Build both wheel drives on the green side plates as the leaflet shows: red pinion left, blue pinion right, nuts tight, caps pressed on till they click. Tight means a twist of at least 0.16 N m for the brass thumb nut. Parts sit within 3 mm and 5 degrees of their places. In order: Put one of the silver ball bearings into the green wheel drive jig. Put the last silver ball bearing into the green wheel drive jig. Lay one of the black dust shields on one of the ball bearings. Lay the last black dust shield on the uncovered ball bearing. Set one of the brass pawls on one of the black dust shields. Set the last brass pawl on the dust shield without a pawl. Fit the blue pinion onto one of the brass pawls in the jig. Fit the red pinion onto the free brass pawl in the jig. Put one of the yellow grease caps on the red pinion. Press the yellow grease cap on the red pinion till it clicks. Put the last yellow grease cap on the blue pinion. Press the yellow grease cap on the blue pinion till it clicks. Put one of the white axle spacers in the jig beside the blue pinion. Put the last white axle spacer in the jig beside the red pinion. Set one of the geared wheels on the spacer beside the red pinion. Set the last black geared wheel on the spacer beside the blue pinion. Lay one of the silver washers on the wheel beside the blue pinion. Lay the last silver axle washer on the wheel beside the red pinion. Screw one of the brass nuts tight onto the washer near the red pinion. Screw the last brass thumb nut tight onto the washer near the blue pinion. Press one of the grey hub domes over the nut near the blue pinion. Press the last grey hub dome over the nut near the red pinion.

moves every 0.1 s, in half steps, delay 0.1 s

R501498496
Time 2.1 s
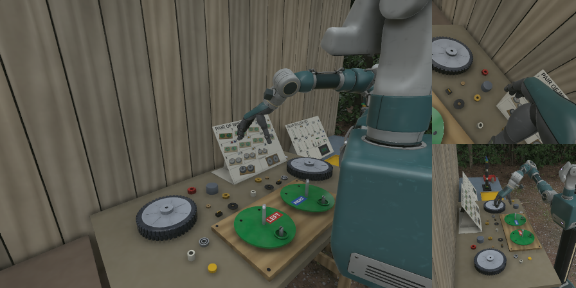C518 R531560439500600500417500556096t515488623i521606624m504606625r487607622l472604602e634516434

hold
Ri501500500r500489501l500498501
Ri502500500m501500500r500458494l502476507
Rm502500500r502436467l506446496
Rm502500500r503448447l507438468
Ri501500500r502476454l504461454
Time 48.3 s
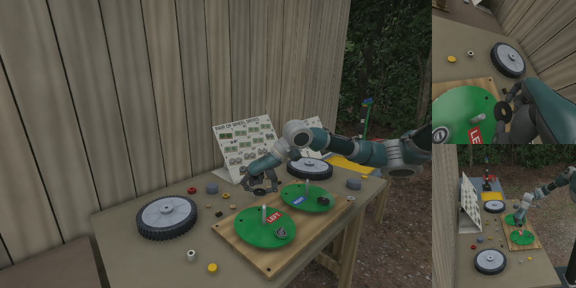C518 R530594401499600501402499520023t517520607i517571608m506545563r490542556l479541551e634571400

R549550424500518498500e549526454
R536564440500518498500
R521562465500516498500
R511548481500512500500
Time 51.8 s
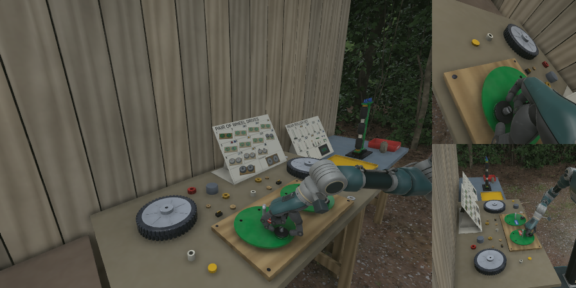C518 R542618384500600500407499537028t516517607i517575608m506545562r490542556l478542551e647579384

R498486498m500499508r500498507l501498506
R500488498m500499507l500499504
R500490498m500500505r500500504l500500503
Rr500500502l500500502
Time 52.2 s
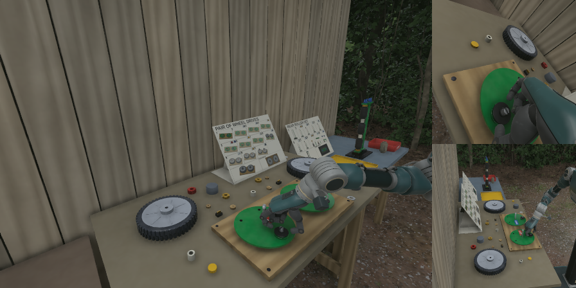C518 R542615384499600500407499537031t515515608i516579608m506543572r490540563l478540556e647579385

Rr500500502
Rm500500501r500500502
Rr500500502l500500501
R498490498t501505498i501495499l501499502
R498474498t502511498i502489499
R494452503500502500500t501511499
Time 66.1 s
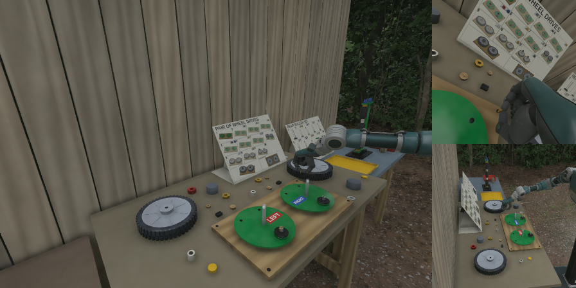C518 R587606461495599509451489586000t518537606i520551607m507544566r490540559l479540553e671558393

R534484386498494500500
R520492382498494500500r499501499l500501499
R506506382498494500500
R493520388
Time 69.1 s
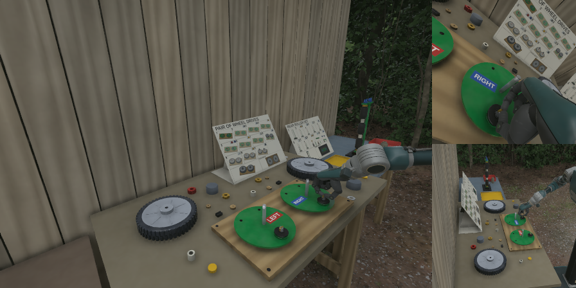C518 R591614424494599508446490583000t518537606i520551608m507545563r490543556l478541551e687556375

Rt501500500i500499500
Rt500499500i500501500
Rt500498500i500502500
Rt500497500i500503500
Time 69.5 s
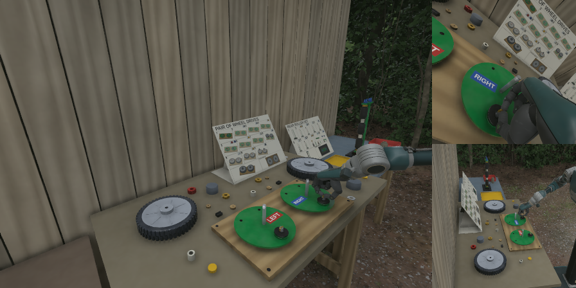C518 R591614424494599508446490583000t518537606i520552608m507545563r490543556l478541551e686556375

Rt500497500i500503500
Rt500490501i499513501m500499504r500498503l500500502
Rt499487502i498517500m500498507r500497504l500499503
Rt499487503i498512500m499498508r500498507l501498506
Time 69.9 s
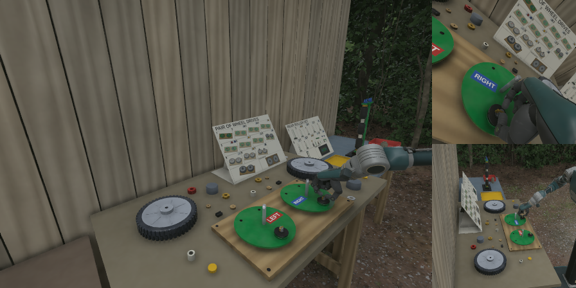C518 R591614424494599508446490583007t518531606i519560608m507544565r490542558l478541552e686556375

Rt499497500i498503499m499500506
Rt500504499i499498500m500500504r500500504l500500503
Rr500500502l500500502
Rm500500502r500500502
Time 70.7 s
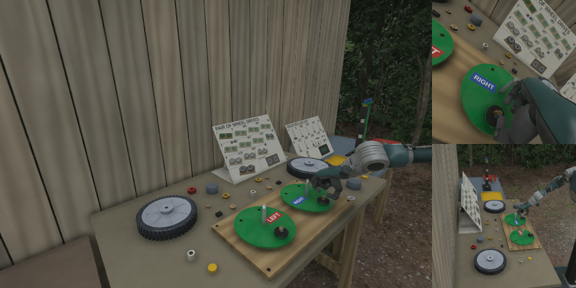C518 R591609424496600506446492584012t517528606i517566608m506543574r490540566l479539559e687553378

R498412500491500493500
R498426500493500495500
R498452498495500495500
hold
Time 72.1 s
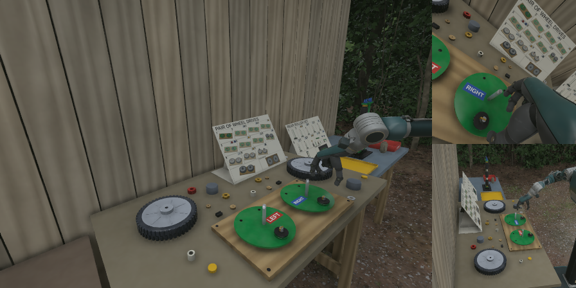C518 R591594424500600500445500584071t518500625i519598626m505573621r490540566l479539559e687544387

Rt497493498i504506499m501522501
hold
hold
Rt500499500
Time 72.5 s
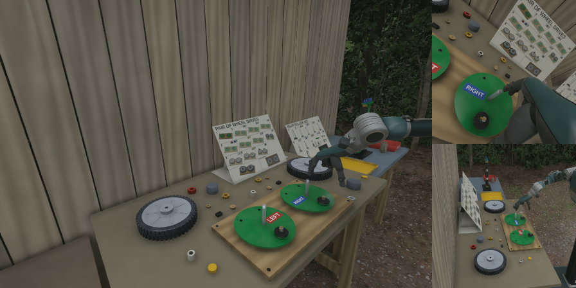C518 R591594424500600500445500584096t515488623i523606624m506606625r490540566l479539559e687544387

hold
R498498500t500510502i500497501m500497500
R498488512500496500500t500516502i500491501m500491500
R496478530500494500500t500516501i500489501m500488500
R494472562500492500500t500512500i500488500m500488500
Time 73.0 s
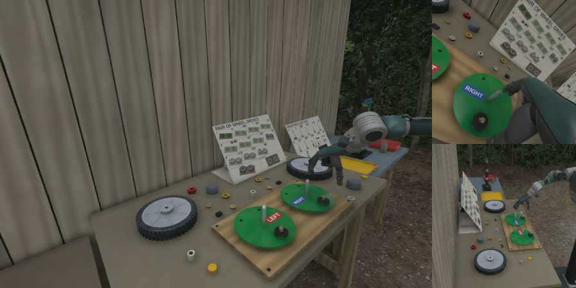C518 R591593425500600500444500583086t515499625i523599626m506601625r490540566l479539559e687543387

R490474585500490500500t500510500i500489500m500488500
R488478601500488500500i500489500m500488500
R488482605500488500500t500507500i501500500m500499500
R490488604502490502500t500509499i500501500m500501500r500500499l500500499
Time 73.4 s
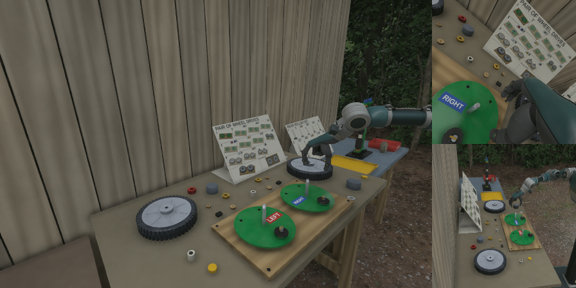C518 R589588443500600500438500578060t515511625i523585626m506586625r490540566l479539559e684540394

R491494594502490502500t500501500i500498500m500497500r500499500l500500501
R493504568502490500500i500496500m500495500r500499500
R494510542502492500500i500496500m500495500r500500501l500500501
R498508516t500499500i500501500m501500500r500501500
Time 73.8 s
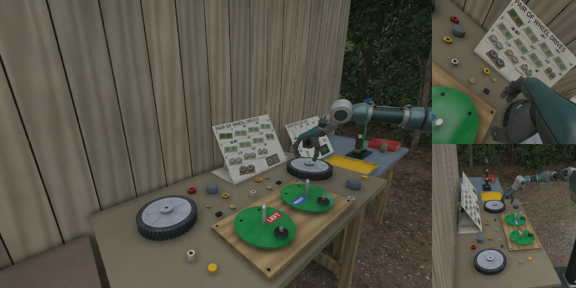C518 R587588460500600500432500573056t515514625i524585626m506584625r490540566l479539560e676544399

R499502504t500506500i500498500m500498500r500501499l500500499
Rt500499500m500498500r500500499l501500500
Rt500502500i500498500
Rt500497500i500497500r500500501
Ri500498500 B503498500
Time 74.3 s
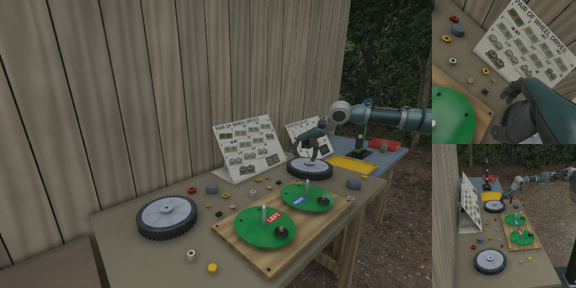C518 R587589461499600500432499573053t515515625i524583626m506582625r490540566l479539560e675545400

B509493500
B518485500
B528477500
B537470500
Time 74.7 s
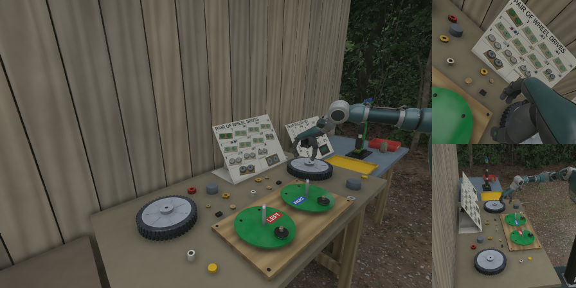C518 R587588464499600501432499573053t515513625i524581626m506581625r490540566l479539560e675545403

B544464500
B549460500
B553457500
B555455500
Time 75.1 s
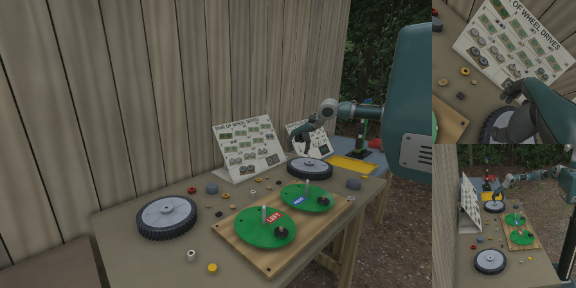C518 R588589490499600500432499573053t515513625i524581626m506581625r490540566l479539560e676545432

B556454500
B554456500
B551458500
B546462500
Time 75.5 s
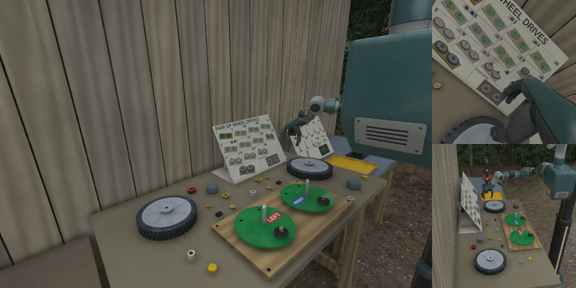C518 R589589515499600500432499573053t515513625i524581626m506581625r490540566l479539560e677545453

B541467500
B533474500
B525480500
B515487501
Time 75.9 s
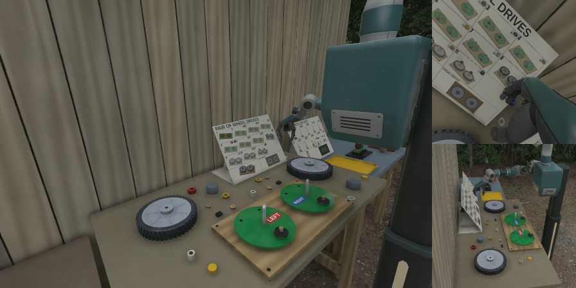C518 R590589537499600500432499573053t515513625i524581626m506581625r490540566l479539560e677545475

hold
hold
hold
hold
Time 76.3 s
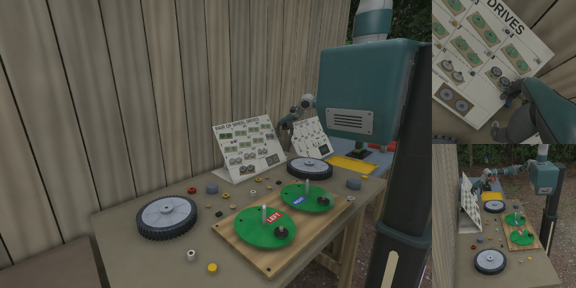C518 R590588541499600500431499573053t515513625i524581626m506581625r490540566l479539560e678545480

hold
hold
hold
hold
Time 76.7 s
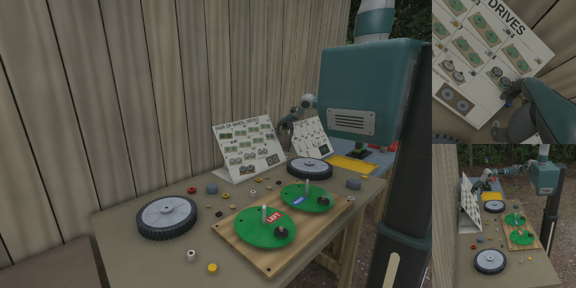C518 R589589542499600500431499573053t515513625i524581626m506581625r490540566l479539560e677545480

R502498498
R511498508500498500500
R523498521500496500500
R538502544500494500500
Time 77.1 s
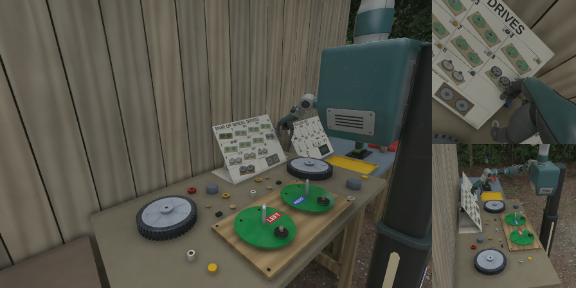C518 R591589543499600500431499572053t515513625i524581626m506581625r490540566l479539560e678544480

R546506563500492500500
R537514582500492500500
R520524590502492500500
R494536588502494500500
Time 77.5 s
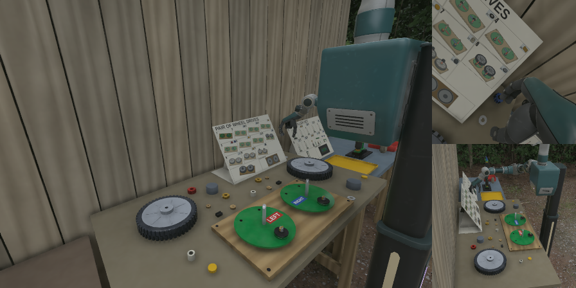C518 R598590554499600500428500569053t515513625i524581626m506581625r490540566l479539560e677544482

R471544581502494498500
R450554568500492498500
R440562554502492500500
R445570537502492500500
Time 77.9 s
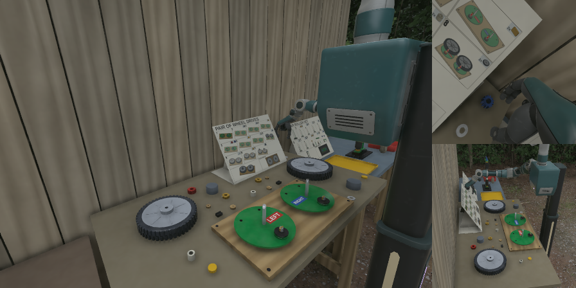C518 R594599572499600500424500565053t515513625i524581626m506581625r490540566l479539560e660551489

R455572522502492498500
R472560510502494498500
R486544502502494500500
R496520497
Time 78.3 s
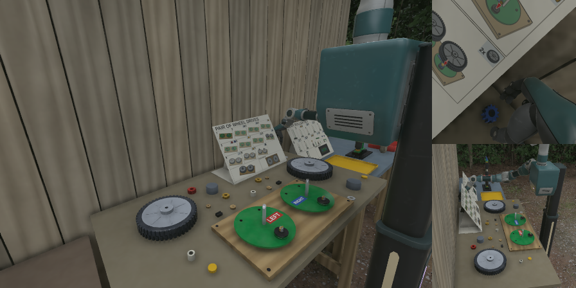C518 R584612578499600500420500561053t515513625i524581626m506581625r490540566l479539560e643556492

R501506496
hold
hold
hold
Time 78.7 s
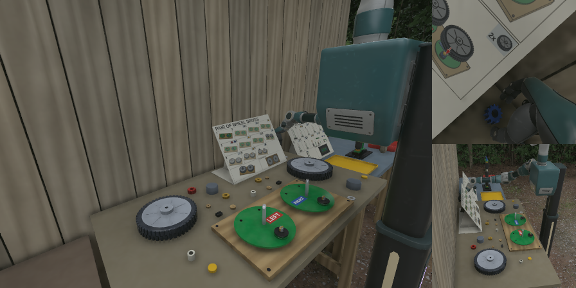C518 R584615578499600500420499559053t515513625i524581626m506581625r490540566l479539560e642556492

hold
hold
R499496494
hold
hold
R501498496
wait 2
R498512498t500505500i500495500m500495500
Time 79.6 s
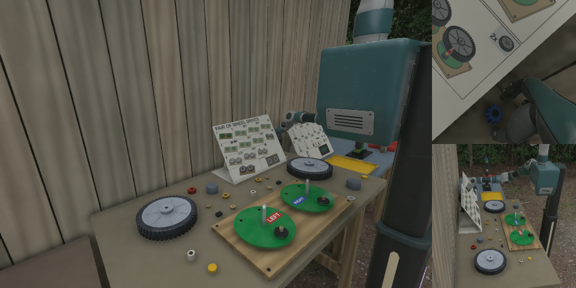C518 R584615578499600500420499559053t515513625i524581626m506581625r490540566l479539560e642556492

R496528499
R494536499i500495500m500495500
R496528499t500504500i500494500m500495500
R498516498t500504500i500494500m500495500
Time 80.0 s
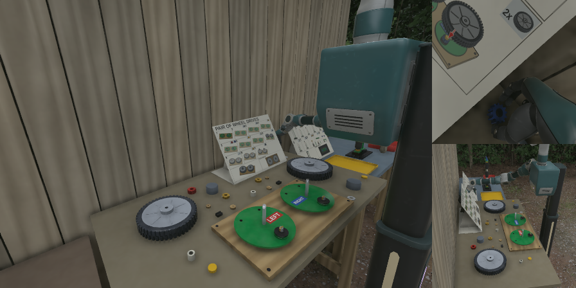C518 R583621579498600500420499559042t515518625i524575626m506575625r490540566l479539560e638558492

R501506496t500504500i500494500m500495500
R501500496t500504500i500494500m500495500
Rt500505500i500494500m500495500
Rt500505500i500494500m500495500
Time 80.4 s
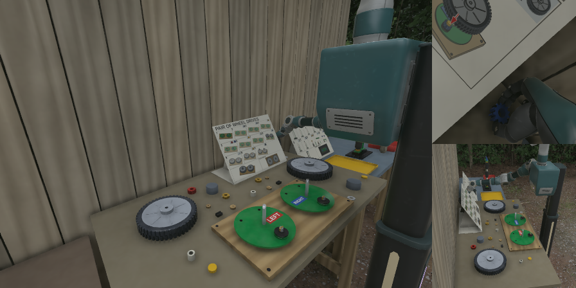C518 R583622579498600500420498559032t515522625i524568626m506569626r490540566l479539560e637558492

Rt500500499i500499500m500495500
Rt500507499i500496499m500498499r500500499l500500499
Rt501513497i499494498m500496498r500500497l500500497
Rt501518496i499492498m500495497
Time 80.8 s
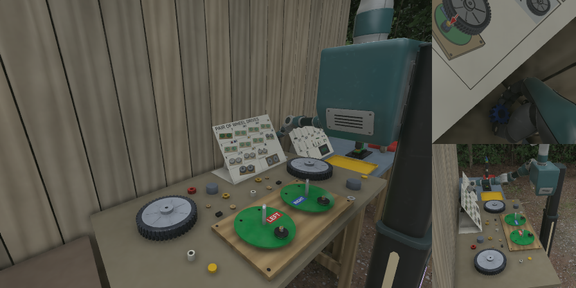C518 R583622579498600500420499559030t515522625i524567626m506567626r490540566l479539559e637558492

R501494496r500500497
R501478496i499491498m500493498r500500497l501500498
R501458496l501500498
R501430496t502516497r500500497l501500498
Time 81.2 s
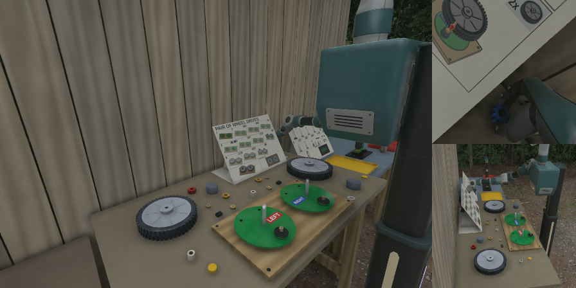C518 R583619579498600500420498559029t515524624i524566626m507568625r490540562l479539556e639557492

R499408496r500500497l500500498
R500390498
R499386496t503516496r500501497l500500498
R501384496
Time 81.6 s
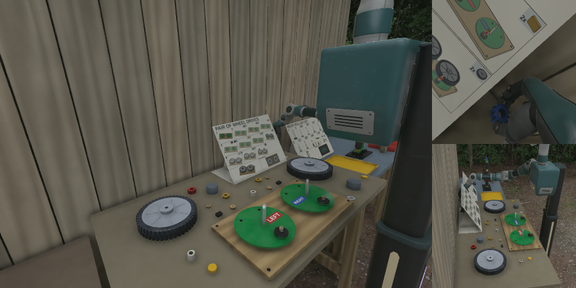C518 R583602578499600501420499559029t515524625i524566626m507568625r490540559l479540554e645554493

R499386496
R498384498r499501498l500501499
R498384498e505454521
R498384498
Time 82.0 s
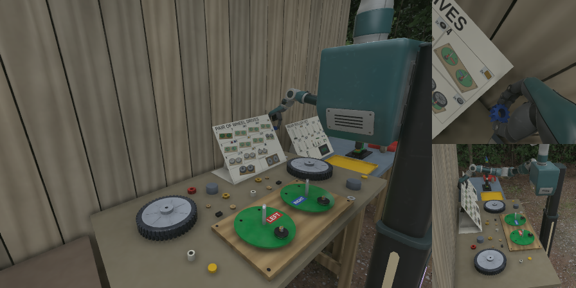C518 R583580578499600501420499560029t516524625i524566626m507568625r490541557l479540552e648547496

R501386496r500502499l500501499
R499390496
R501398496
R501420496
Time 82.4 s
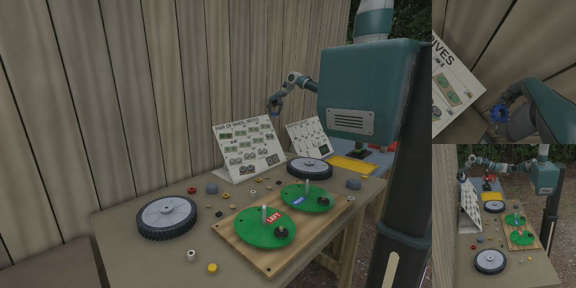C518 R583557578499600501420499559029t516524625i524566626m507568625r490543556l478541551e648538500

R501444496
R501472496
hold
hold
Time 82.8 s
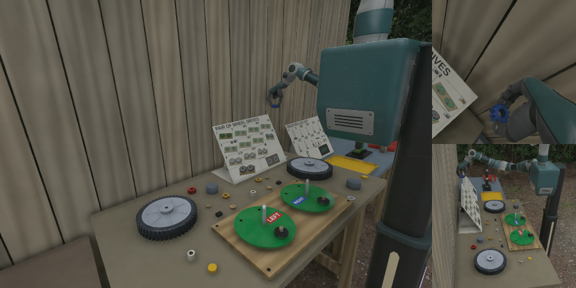C518 R584548578499600501420499559029t516524625i524566626m507568625r490543556l478541551e647533502

hold
hold
hold
R499500496
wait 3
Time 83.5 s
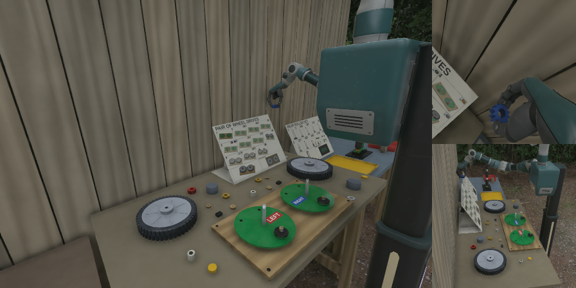C518 R584548578499600500420499559029t516524625i524566626m507568625r490543556l478541551e647533502

B498503500
B494512500
B489524500
B483538500
B478548500
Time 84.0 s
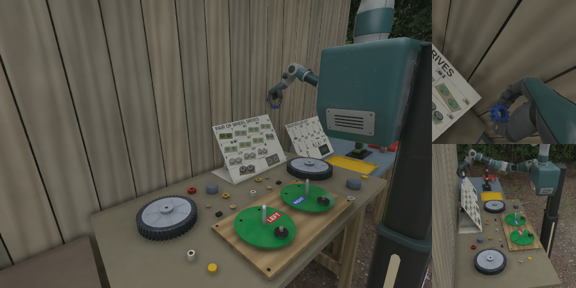C518 R581549573499600500420499559029t516524625i524566626m507568625r490543556l478541551e643533494

B474556500
B472560500
B472562500
B473559500
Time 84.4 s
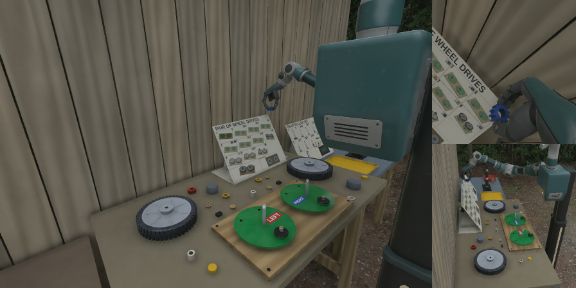C518 R571548553499600501420499559029t516524625i524566626m507568625r490543556l478541551e634533478

B476554500
B479545500
B484535500
B489523500
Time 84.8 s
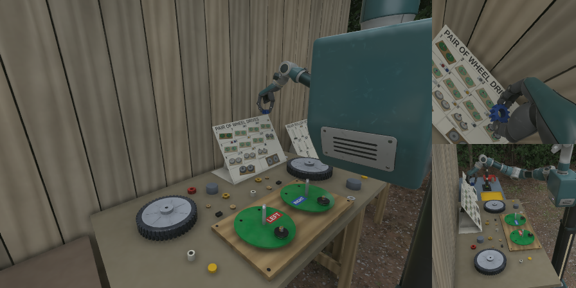C518 R558548529499600501420499559029t516524625i524566626m507568625r490543556l478541551e621533453

hold
hold
hold
hold
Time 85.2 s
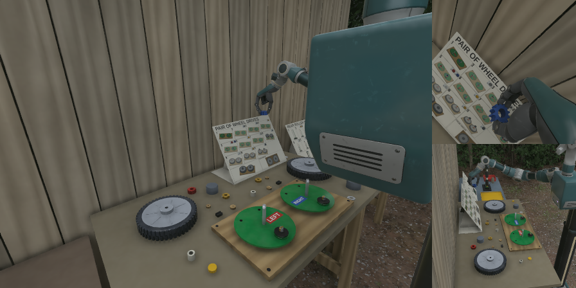C518 R557549526499600500420499559029t516524625i524566626m507568625r490543556l478541551e619533450

hold
hold
hold
hold
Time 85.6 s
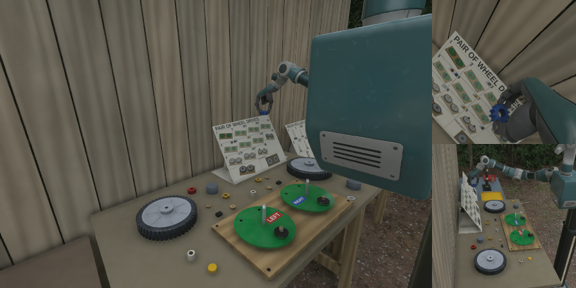C518 R556548526499600501420499559029t516524625i524566626m507568625r490543556l478541551e620533451

hold
hold
hold
R505496478500492500500
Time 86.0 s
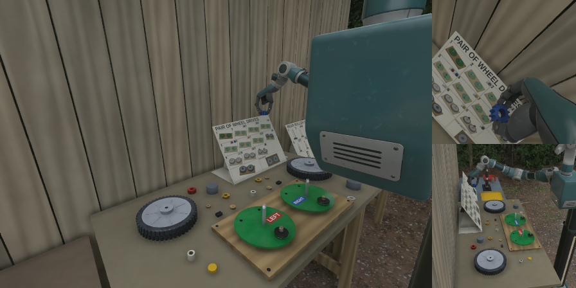C518 R557548526499600500420499559029t516524625i524566626m507568625r490543556l478541551e620533450

R512496457500484500500
R524498429500476500500
R531502407500472500500
R535506392500470500500
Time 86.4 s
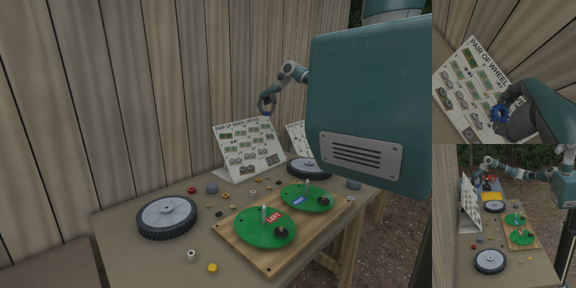C518 R560548517499600501413499549029t516524625i524566626m507568625r490543556l478541551e625535448

R534510388500470500500
R534514386500468500500
R533516389498470500500
R529516403498474500500
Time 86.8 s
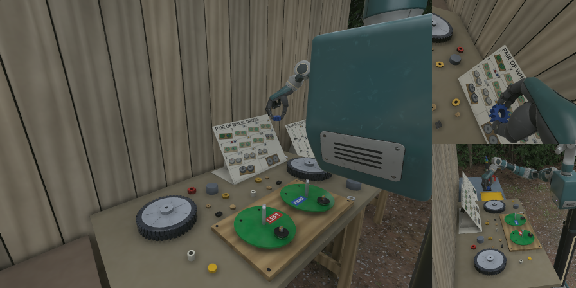C518 R567551495499600502405499530029t516524625i524566626m507568625r490543556l478541551e643535439

R526514417498478500500e570446457
R522514426498478500500e566432459
R519514432498480500500e550454462
R517516438500482500500e529508466
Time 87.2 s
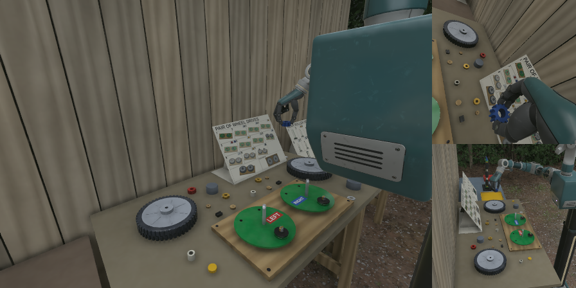C518 R572555479500600501401500515029t516524625i524567626m507568625r490543556l478541551e658525430

R516516442500484500500
R518518440498484500500
R524524425498480500500
R531532405500474500500t503516496i498490497
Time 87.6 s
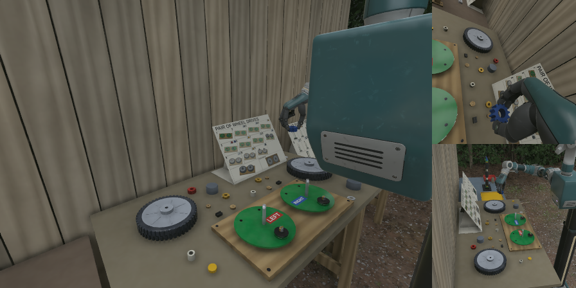C518 R576558468499600501400499503029t516524625i524566626m507568625r490543556l478541551e662531423

R534540396500470500500
R532546395500468498500
R530554399498468498500
R530558401498468498500
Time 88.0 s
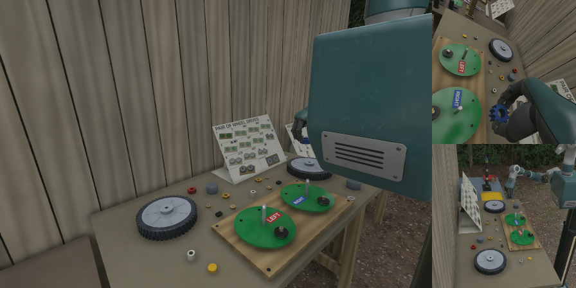C518 R583567448499600501401499483029t517523625i524566626m507567625r490543556l478541551e664548409

R527566407498470500500
R526574413500470500500
R523584422500470498500
R519590434500468498500
